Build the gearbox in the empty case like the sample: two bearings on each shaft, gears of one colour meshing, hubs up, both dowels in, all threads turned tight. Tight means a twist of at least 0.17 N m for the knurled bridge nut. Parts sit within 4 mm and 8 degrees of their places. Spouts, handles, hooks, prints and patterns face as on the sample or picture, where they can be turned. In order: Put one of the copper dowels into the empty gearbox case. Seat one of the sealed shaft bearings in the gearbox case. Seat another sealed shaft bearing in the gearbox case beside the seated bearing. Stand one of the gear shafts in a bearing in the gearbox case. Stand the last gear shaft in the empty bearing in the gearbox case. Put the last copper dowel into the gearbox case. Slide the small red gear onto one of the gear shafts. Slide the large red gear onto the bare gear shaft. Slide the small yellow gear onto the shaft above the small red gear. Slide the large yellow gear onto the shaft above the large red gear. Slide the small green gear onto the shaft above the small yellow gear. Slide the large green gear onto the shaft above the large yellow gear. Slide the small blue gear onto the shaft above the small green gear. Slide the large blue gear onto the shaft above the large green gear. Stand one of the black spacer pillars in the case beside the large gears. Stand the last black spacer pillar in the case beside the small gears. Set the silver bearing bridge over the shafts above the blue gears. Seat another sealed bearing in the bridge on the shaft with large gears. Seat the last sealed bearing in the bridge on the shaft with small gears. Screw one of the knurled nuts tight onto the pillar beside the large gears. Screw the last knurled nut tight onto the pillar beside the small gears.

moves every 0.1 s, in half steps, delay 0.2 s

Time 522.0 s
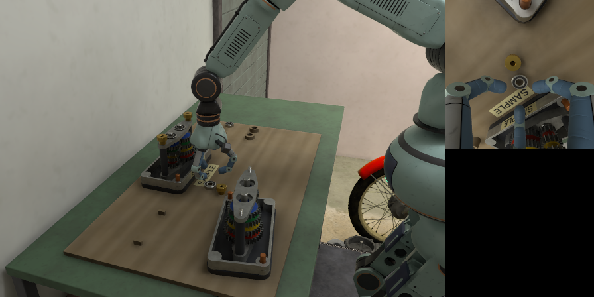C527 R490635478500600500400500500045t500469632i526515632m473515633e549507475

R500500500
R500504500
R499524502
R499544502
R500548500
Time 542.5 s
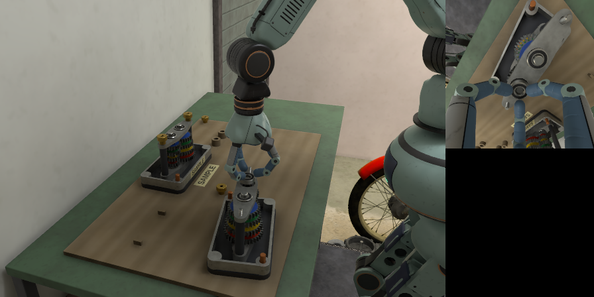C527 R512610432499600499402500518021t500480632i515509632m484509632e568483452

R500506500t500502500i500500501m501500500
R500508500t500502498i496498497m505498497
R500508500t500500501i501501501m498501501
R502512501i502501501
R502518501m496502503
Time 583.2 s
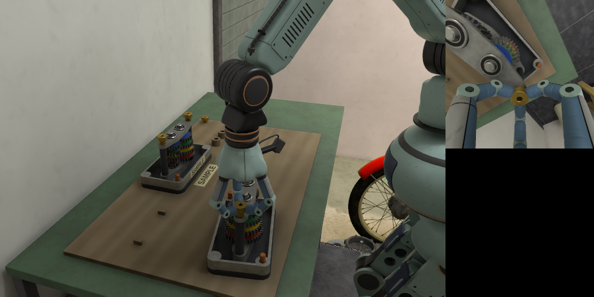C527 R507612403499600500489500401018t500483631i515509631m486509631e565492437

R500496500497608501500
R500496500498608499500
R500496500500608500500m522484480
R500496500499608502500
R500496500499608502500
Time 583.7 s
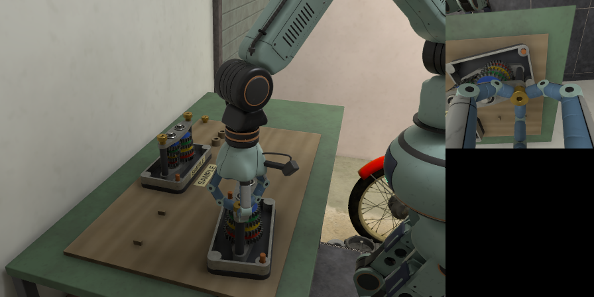C527 R507612403499600500406499467018t500483631i515509631m486509631e564492437

R500496500497608501500
R500496500497608501500
R500496500500606500500
R500496500500606500500
R500496500499608502500
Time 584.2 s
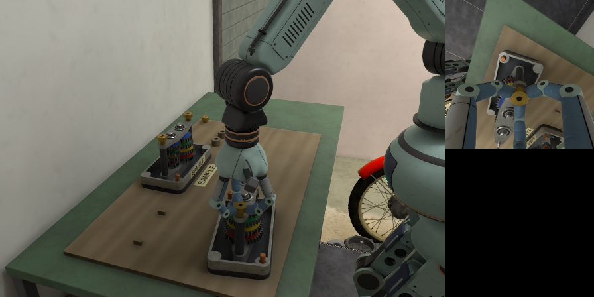C527 R507612403499600500423499564018t500482631i514509631m485509631e564492437

R500496500499610502500
R500496500500608500500
R500496500500608500500
R500496500499608502500
R500496500499608502500
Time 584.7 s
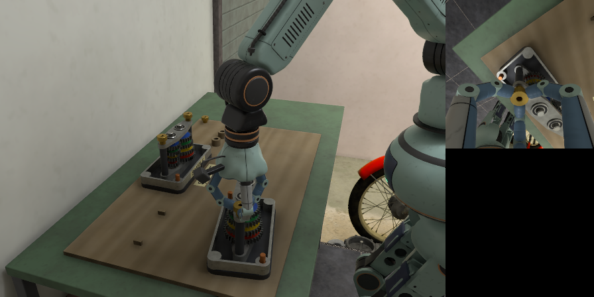C527 R507612404499600500514500599018t500483631i514509631m485509631e564492437

R500496500500600500500
R500496500500562500500
R498496499500522500500
hold
Ri479485480m522484478
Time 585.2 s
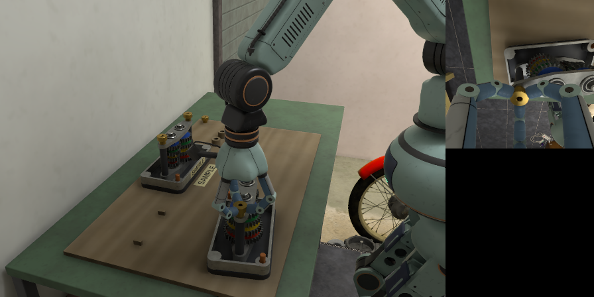C527 R507612404499600500574501568018t500483631i514509631m485509631e564492437

Rt500513491i483488486m518487485
Rt500505497i493496496m507495496
Rt500499500i500501500m500501500
R500498500500496500500t500497500i502501500m498501500
R500498500500492500500t500495499i503502499m497502499
R500500500502480501500t500494500i505502499m496502499
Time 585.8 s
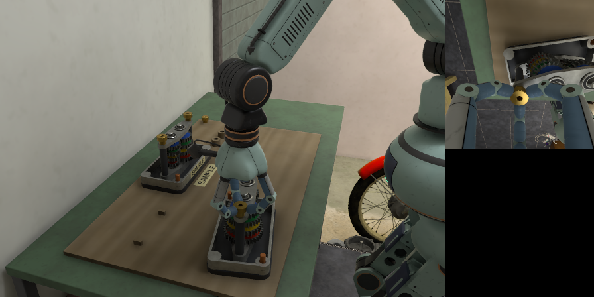C527 R507612404499600500573501568024t500480632i517511632m483510633e564492437

R500500500502462501500t500496501i505502501m496502500
R503502499501432498500i503501501
R502500501501408498500t500500501i501500501m499500501
R500500500500398500500
R500500500500396500500
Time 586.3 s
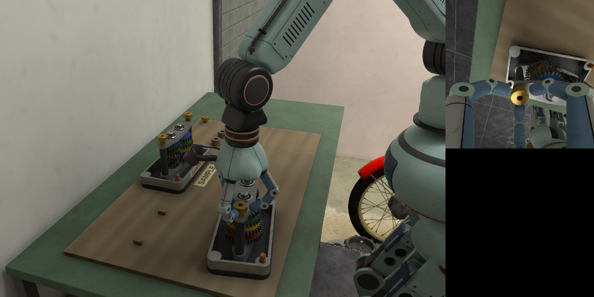C527 R507612403499600501532500595033t500475633i521513632m479512632e565492437

R500500500500396500500
R500500500500394500500
R500500500501396498500
R500500500501396498500
R500500500500396500500
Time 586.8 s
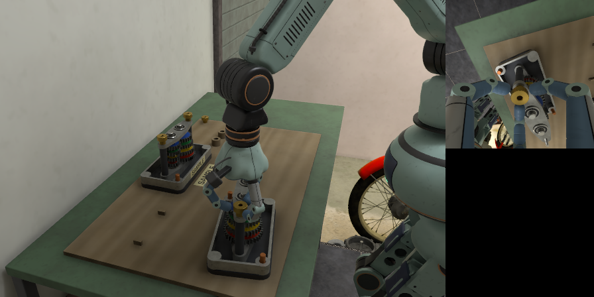C527 R507612403499600500431499572033t500475633i521513632m479512633e565492437

R500500500500394500500
R500500500502394501500
R500500500502396501500
R500500500500396500500
R498500499501396498500
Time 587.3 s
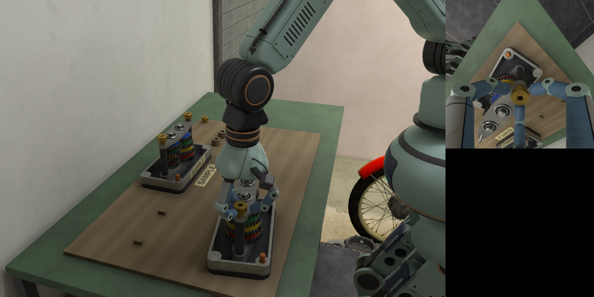C527 R507612403498600500400498491033t500475633i521513632m479512633e565492437

R498500499501396498500
R500500500500396500500
R501500503500396500500
R500500500502394501500
R500500500502394501500
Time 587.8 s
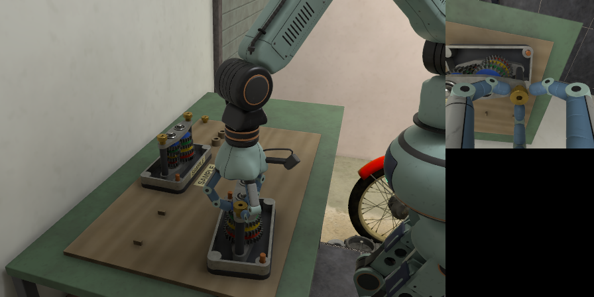C527 R507612403499600499453499412033t500475633i521513632m479512633e565492437

R500500500501394498500
R500500500501396498500
R500500500500396500500
R500500500500394500500
R500500500502396501500
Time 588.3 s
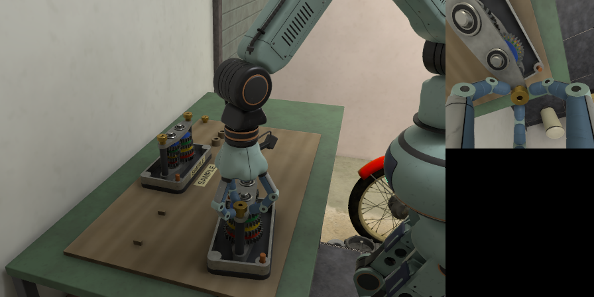C527 R507612403499600499549500413033t500475633i521513632m479512633e564492437

R500500500502396501500
R500500500500402500500
R500500500500440500500
hold
hold
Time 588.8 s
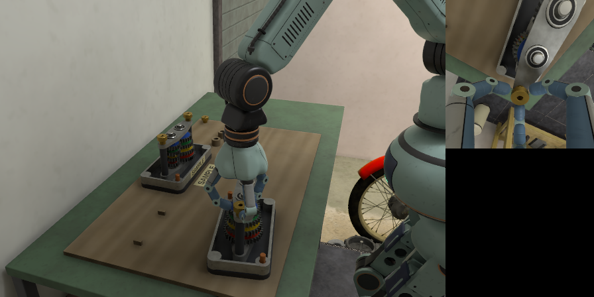C527 R507612403499600500598501479033t500475633i521513632m479512633e564492437

R500500500500500500500
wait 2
Rt500506500i496497500m505498500
R500500500500502500500
R500500500500504500500i496497500m505498500
R500500500500508500500t500504500i496498500m505497500
R500502500500520500500t500498499i498499500m500500499
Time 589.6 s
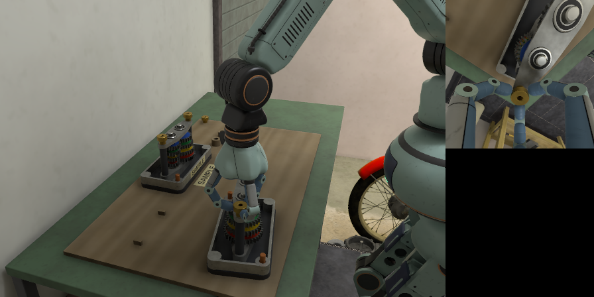C527 R507612403499600500598501480025t500480633i518510632m482511633e565492437

R500502500500536500500t500506495i490495493m510494492
R500502500500566500500t500514490i481489484m520488483
R500500500500592500500t500515490i480489484m521487483
R500498500498606499500t500513492i482490486m519488485
R499498502497608501500t500515490i480489483m520488483
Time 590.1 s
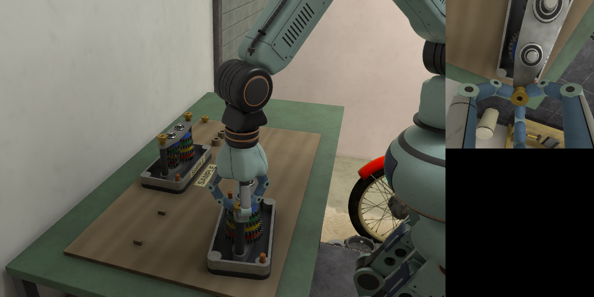C527 R507612403499600500582501443019t500482631i516509631m485509631e564492437

R499498502499606502500t500517489i478488481m522487481
R500498500500606500500t500517488i477487479m523486479
R500498500500606500500
R502498501500606500500i477487480
R502496501497608501500
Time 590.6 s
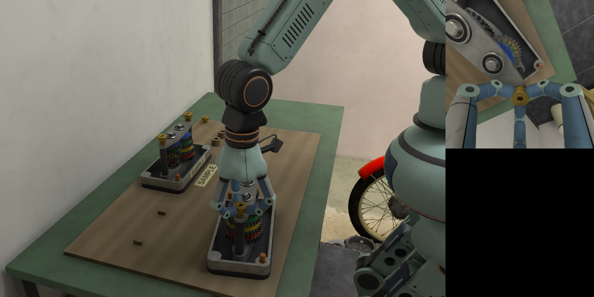C527 R507613403499600500496500400019t500483631i516509631m485508631e564492437

R500496500497600501500
R500496500500562500500
R501496498500522500500t500515489i477488481m521488482
Rt500512492i481491486m517490487
Rt500514490i479490483m520488484
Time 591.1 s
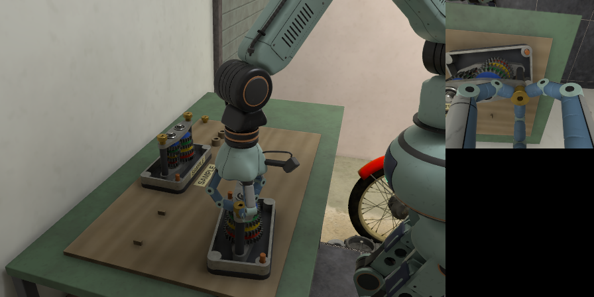C527 R507613404499600500427499432019t500483631i516508631m486509631e564492437

R501498498500506500500t500517488i476488479m523486480
R501498498500540500500
R501498498499576502500
R501498498499594502500
R501496498500596500500
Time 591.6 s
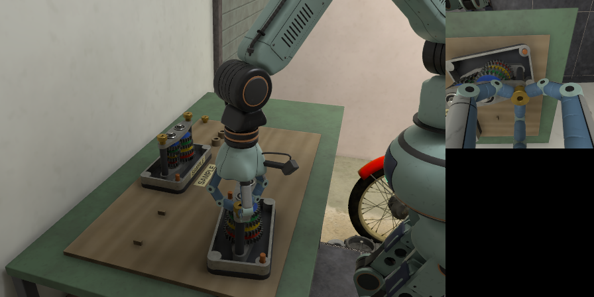C527 R507613404499600500410499457019t500483631i516508631m486508631e564492437

R501496498500596500500
R501498498499596502500
R499496497499598502500
R499496497499598502500
R499496497499598502500
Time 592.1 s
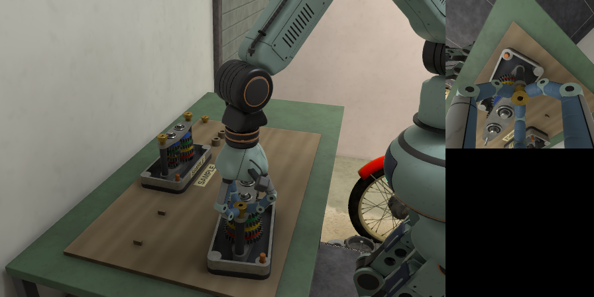C527 R507613404499600500407499537019t500483631i517507631m486509631e564492437

R499496497499598502500
R497496497497598501500i472491478m519484481
R496496499498592499500
R497496501500558500500i472495479m516479481
Ri472499480m515476480
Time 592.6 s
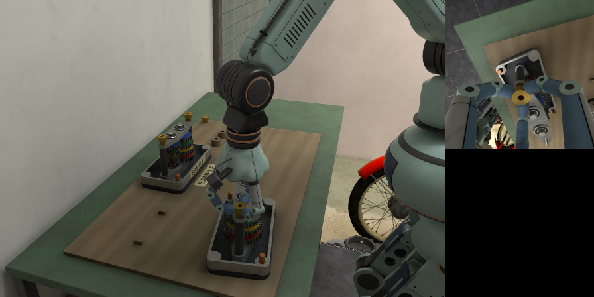C527 R507613403499600500472500596018t500483631i518502630m491514631e564492437

hold
Ri472501480m513474480
Rt500512492i477499484m513480484
Rt500504497i492499496m505493496
R502494501500502500500t500499500i501500500m499500500
R502492501t500497500i502502500m497501500
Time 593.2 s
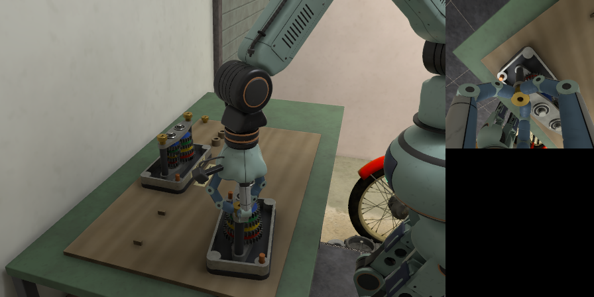C527 R507613403499600500488500599019t500483631i518499630m492515631e564492437

R500490500t500496500i503503500m495502500
R500474500t500494500i504506500m491501500
R502456501t500495501i502511501m490498501
R502446501t500498501i500509501m493496501
R500448500i499506501m496496501
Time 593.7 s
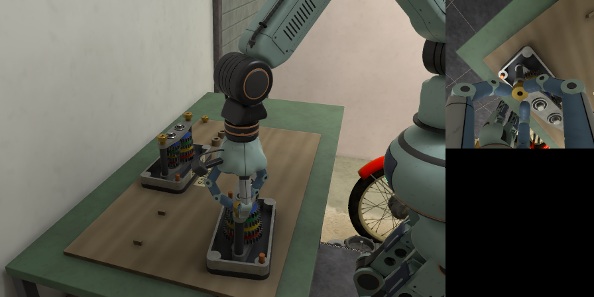C527 R507605403499600500489500599032t500476632i523508632m481516632e567489438

R500470500
hold
Ri500501500
hold
hold
B500497500
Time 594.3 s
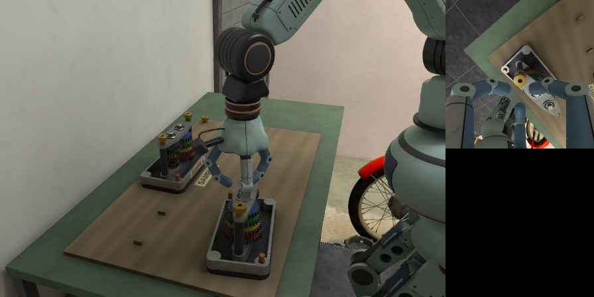C527 R507600403499600500489500599033t500476632i522512632m479513632e569486439

B500493500
B500487500
B500482500
B500477500
B500474501
B500471501
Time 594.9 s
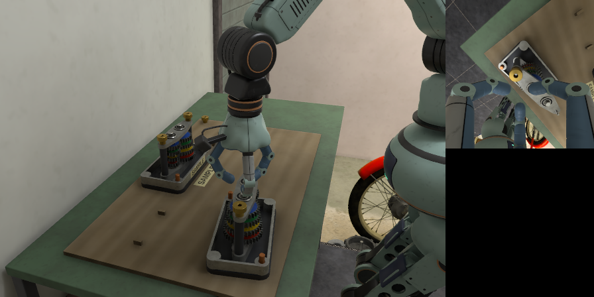C527 R509600409499600500489500599033t500476632i522512632m479513632e572486446

B500468500
B500465500
B500464500
B500464500
B500464501
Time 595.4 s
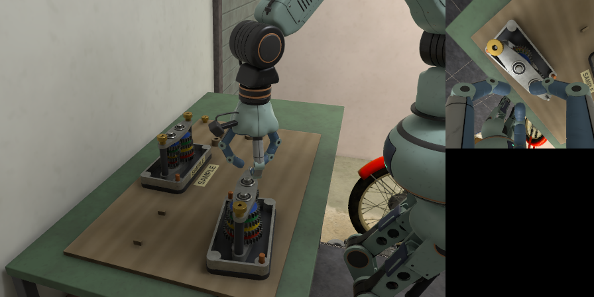C527 R515600426499600500488500599033t500476632i522512632m479513632e578486463

B500465501
B500468500
B500471500
R499500497 B500474500
B500477500
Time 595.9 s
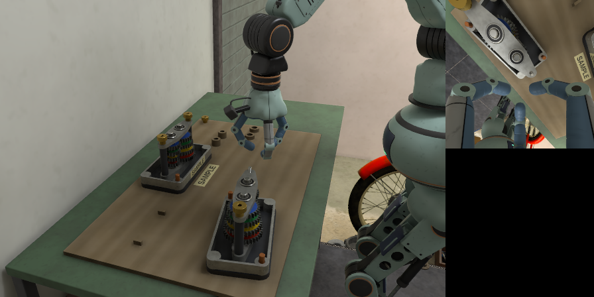C527 R522600444499600500488500599033t500476632i522512632m479513632e584486481

B500482500
B500487501
B500492501
hold
hold
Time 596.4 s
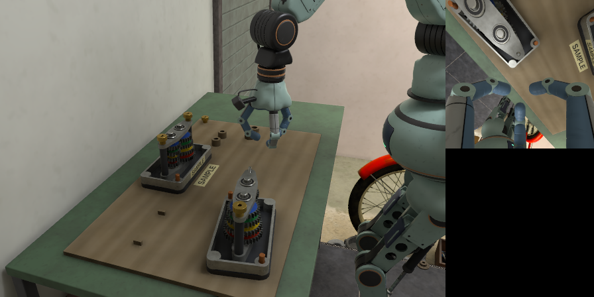C527 R525599453499600500488500599033t500476632i522512632m479513632e587486489

hold
hold
hold
R492506527500490500500t500497500i502502500m497501500
R483514556503480499500
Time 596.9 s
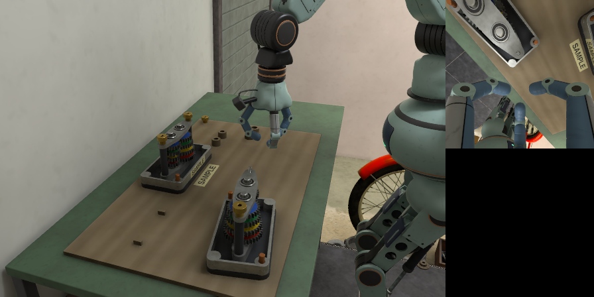C527 R525600453499600500488500599033t500476632i522512632m479513632e587486489

R476518581503472499500
R471522594503466499500
R470524600503462499500
R469524604503462499500
R468522601504462501500
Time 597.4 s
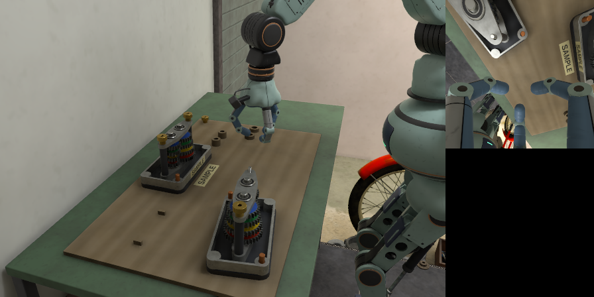C527 R519604472500600502465498593038t500473632i523514632m476514633e582488498

R469522604504462501500
R470522600504462500500
R468524601504462501500
R468524599504462501500
R470524602504462501500
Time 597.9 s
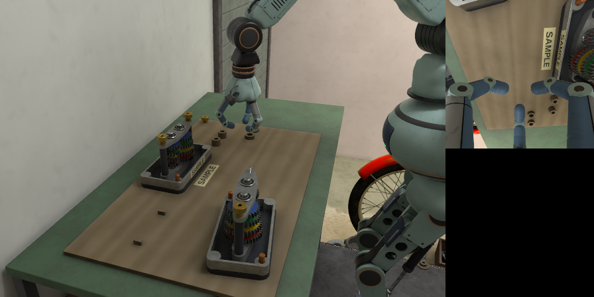C527 R511610500499600504433496575039t500473632i524514632m476514633e577492511

R470524602504462501500
R470524602504462501500
R470524602504462501500
R470524602503462503500
R470524602503462503500
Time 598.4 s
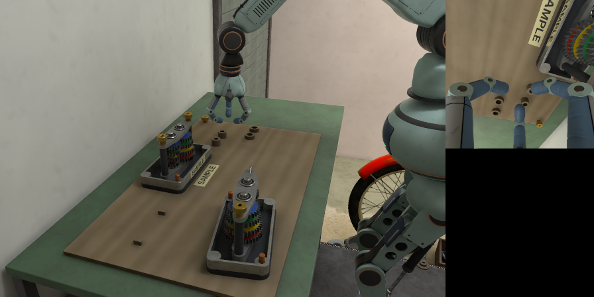C527 R502617529496600506411494546039t500473632i524514632m476514633e571500524

R470522602503464503500
R470524602503462503500
R470524602503462503500
R470524602503462503500
R470524602503462503500
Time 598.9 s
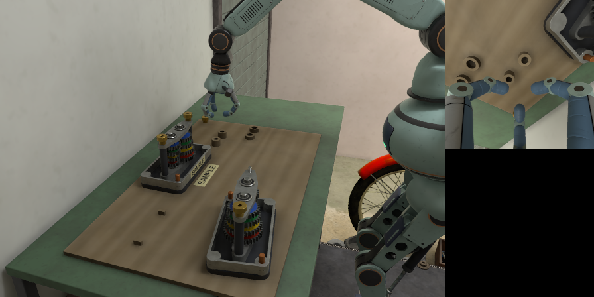C527 R493624557491599506401491512039t500473632i524514632m476514633e567512539

R469524604503462503500
R468524599503464503500
R474520584500468504500
R479516565500476504500
R489508534501486503500
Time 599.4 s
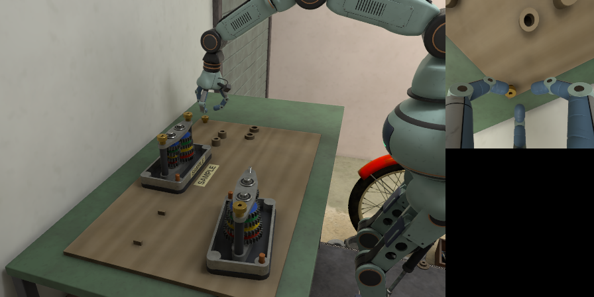C527 R485630585488599504403489477039t500473632i524514632m476514633e565533553

R496504511
R498498499502500501500
hold
R500500500
R500504500
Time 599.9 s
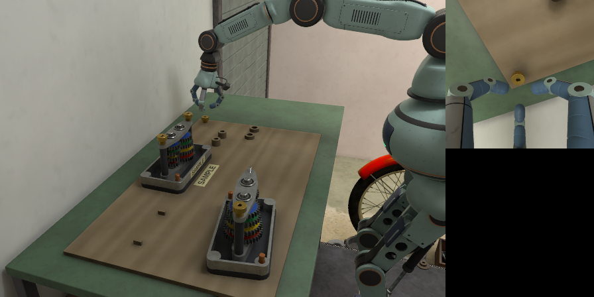C527 R483632591486599503406488468039t500473632i524514632m476514633e565538555

R500524500
R500546500500502500500
R500550500
R500540500
R500522500
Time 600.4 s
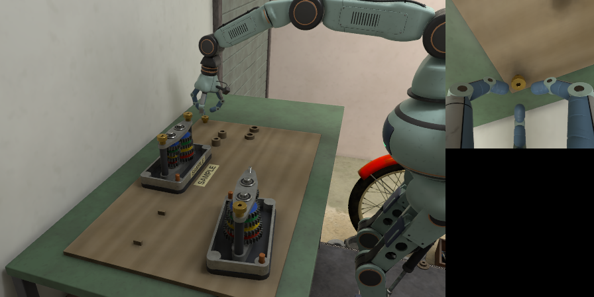C527 R483639591486599503406488469039t500473632i524514632m476514633e564545555

hold
hold
hold
Rt500506500i496498500m504498500
hold
Ri496497500m504498500
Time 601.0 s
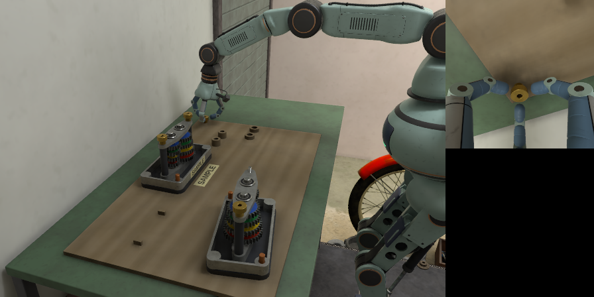C527 R483642591486599503406488469038t500473632i523514632m476514633e564547556

Rt500503500i496497500m504497500
Ri496497500m504497500
Rt500502500i496498500m504497500
Rt500503500i496498500m505498500
Rt500499500i499500500m501500500
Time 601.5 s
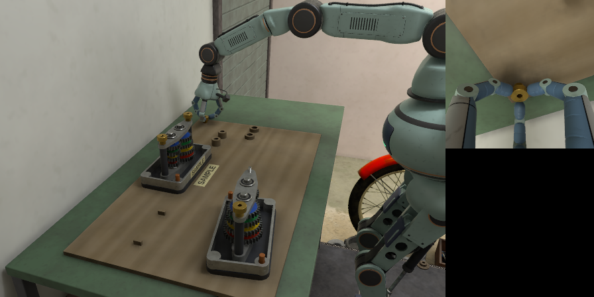C527 R483642591486599503406488469024t500480633i517510633m483510633e564547556

Rt500503497i495497496m505497496
Rt500507495i490494492m510494492
R500498500t500509494i487492490m513493490
R501486498i488493492m512493492
R503474493502498501500m511494493
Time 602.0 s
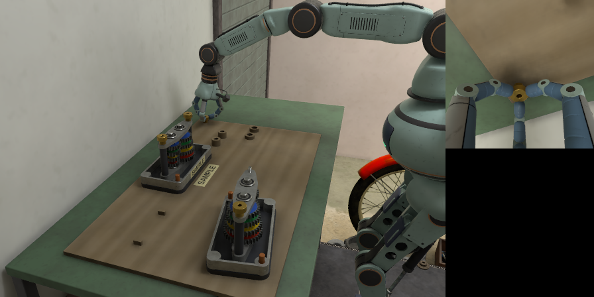C527 R483642591486599503406488469021t500481632i516509631m485509631e564547556

R505456476500490500500
R509440454500482500500
R516438431500474500500
R520442414500468500500
R522452403500464500500
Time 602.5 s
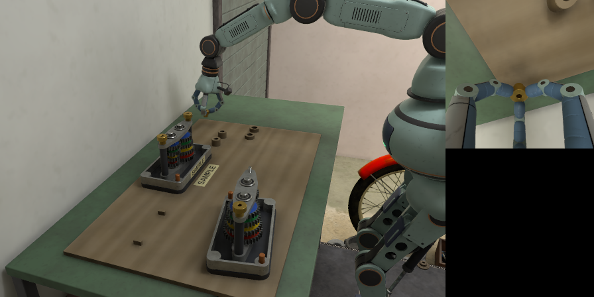C527 R484631584485599502409487460021t500481632i516509631m485509631e565527551

R522460399499462497500
R522468399499462497500
R522472399498462499500
R523476400500462500500
R522478397501462498500
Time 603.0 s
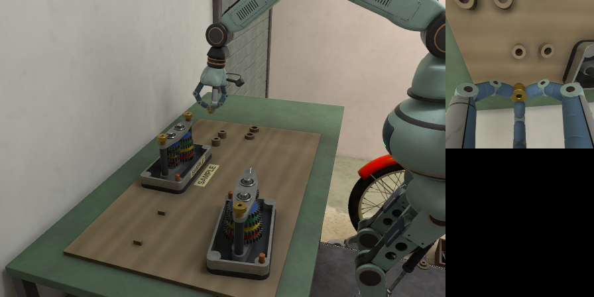C527 R490620557485599497428487431021t500481632i516509631m485509631e569507538

R520480396499462497500
R522482399498462499500
R521484401498462499500
R522486399501462498500
R522488399501462498500
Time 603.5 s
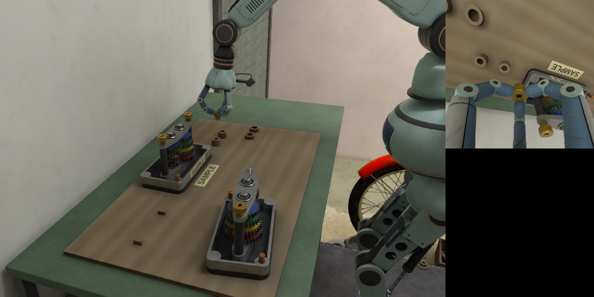C527 R496614529487599493458488410021t500481632i516509631m485509631e573498525

R522486399498462499500
R522486399498462499500
R522486399500462500500
R521486401500462500500i489492492m510493493
R521488401498462499500
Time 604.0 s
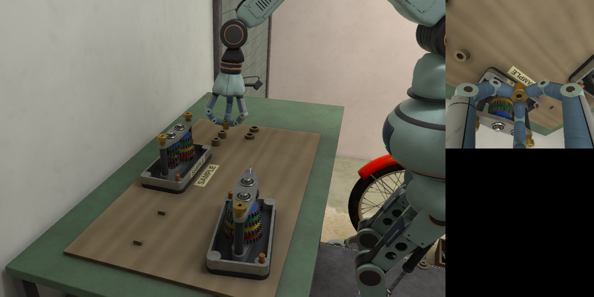C527 R503611500491599489493489401021t500481632i516509631m485509631e576493512

R522488399498462499500
R520486398500462500500
R519486400500462500500
R522488399499462497500
R521488401499462497500
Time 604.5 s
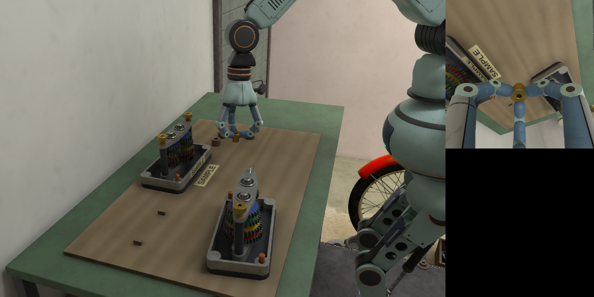C527 R509607469496599487533489406021t500480632i516509631m485508631e578492499

R521488401500464500500
R517490417499470502500
R514492435498476499500
R507494464498486499500
hold
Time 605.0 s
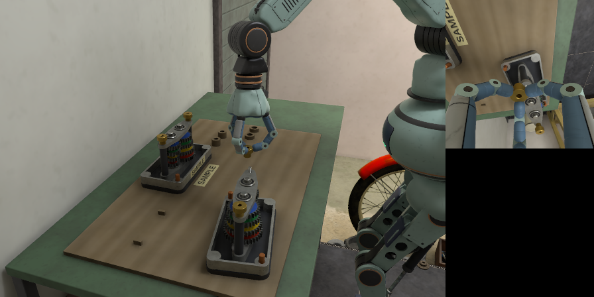C527 R514604447500599487558489419021t500480632i516509631m485508631e579495488

hold
hold
R500512500504502501500
R499522497506502502500
R499524497504502501500
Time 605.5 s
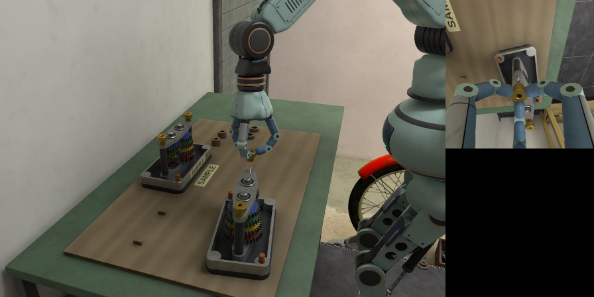C527 R515604444501599487561489422021t500480632i516508631m485508631e579496487

R500520500
R500518500
R500516500t500509494m509493494
R500510500
hold
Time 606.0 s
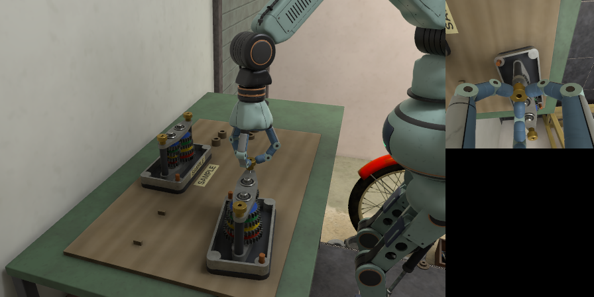C527 R515610444500599489560491421021t500481631i516509631m485509631e578498485

hold
R499506502506500500500
R499506502511500500500
R499506502513500499500
R499506502513500499500
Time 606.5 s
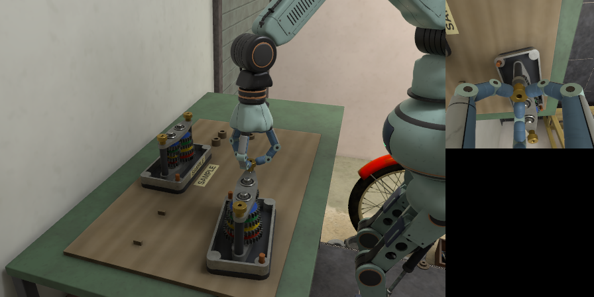C527 R515610444499600493560495420021t500481631i516509631m484508631e578499484

R499506502509500499500
hold
hold
R499506504502510501500
R499506504503528499500
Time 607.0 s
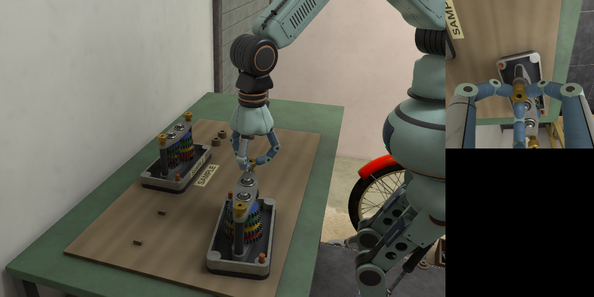C527 R515610444499600499559499420021t500481631i516509631m484508631e578500482

R499506504501562498500
R499506504501592498500
R499506504501606498500
R499506504501608498500
R501506503501610498500i489492492m508493496
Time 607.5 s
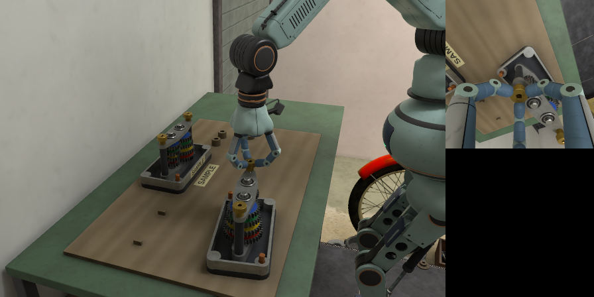C527 R515610444499600499501499400021t500481631i516508631m484508630e578500482

R501506503501608498500
R501506503501610498500
R501504503501610498500
R501504503501610498500
R502504501501610498500
